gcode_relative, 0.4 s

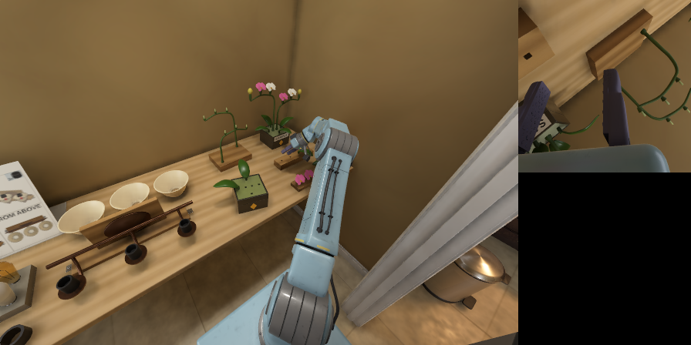R 579 -415 140, 46 58 -67, -19 80 56, 53. Camera 8 137 696, 61 -43 -66, -58 -82 0

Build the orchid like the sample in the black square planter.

G91 G1 X-8.0 Y-93.6 Z-4.0 A-25.8 B3.8 C-8.1 S53.4
